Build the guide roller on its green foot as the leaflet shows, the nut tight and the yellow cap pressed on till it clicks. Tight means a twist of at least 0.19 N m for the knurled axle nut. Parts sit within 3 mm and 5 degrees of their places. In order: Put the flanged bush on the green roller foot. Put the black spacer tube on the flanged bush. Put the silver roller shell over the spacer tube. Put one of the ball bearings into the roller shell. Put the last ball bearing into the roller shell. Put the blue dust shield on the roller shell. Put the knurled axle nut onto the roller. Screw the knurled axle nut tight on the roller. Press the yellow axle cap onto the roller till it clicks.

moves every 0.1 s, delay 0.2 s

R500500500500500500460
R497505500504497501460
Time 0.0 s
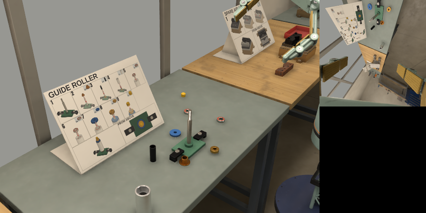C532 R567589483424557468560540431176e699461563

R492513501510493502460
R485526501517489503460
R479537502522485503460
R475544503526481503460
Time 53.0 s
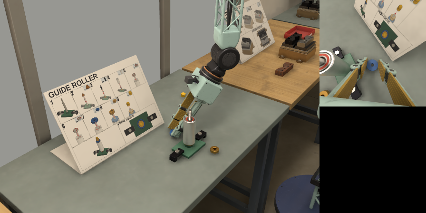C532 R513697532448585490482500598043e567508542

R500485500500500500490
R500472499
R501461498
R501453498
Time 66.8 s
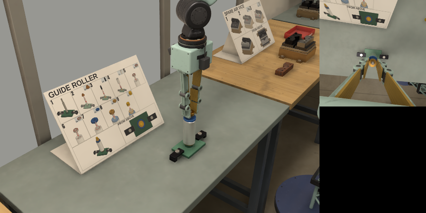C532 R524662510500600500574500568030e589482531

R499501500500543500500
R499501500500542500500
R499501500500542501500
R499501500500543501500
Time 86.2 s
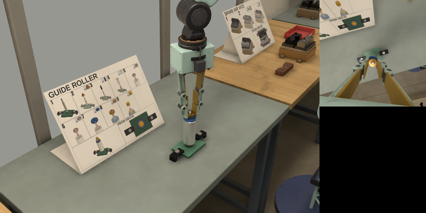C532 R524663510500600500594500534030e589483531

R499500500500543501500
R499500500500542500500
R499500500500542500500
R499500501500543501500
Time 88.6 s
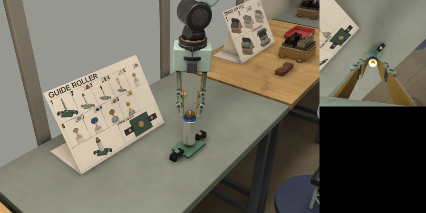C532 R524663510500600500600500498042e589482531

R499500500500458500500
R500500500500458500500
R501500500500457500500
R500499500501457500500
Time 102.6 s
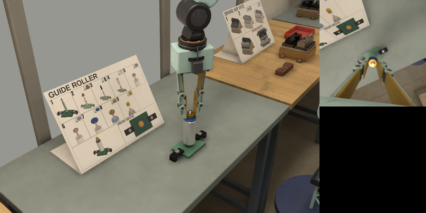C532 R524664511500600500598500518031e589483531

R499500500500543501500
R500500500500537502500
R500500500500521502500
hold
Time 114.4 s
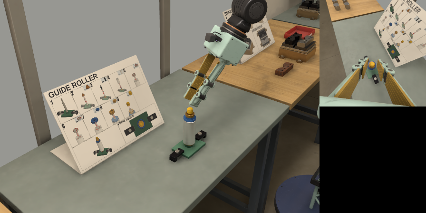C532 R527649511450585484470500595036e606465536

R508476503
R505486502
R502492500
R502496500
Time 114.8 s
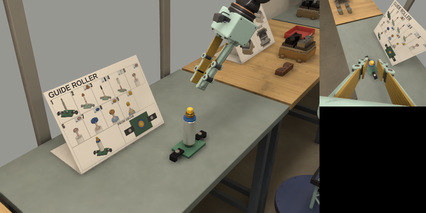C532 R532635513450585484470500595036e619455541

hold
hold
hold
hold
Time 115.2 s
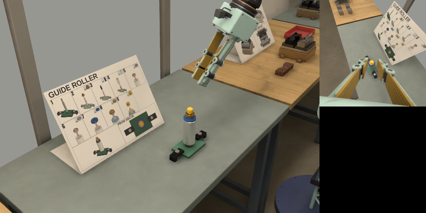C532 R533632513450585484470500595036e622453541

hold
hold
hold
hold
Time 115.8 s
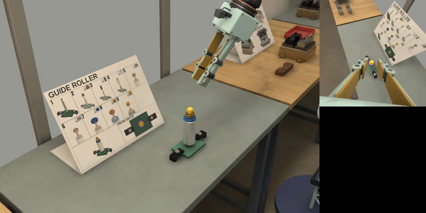C532 R533632513450585484470500595036e622453541

done
